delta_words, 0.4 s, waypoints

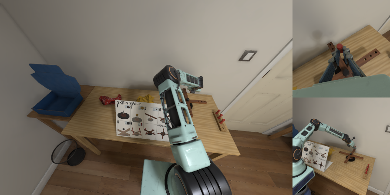R 435 625 694, 30 74 60, 90 -2 -43, 14. Base. Camera 779, 0 73 69, 100 0 0

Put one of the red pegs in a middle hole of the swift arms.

R left 26 down 19 away 57 ccw 10 close 13 B500500500
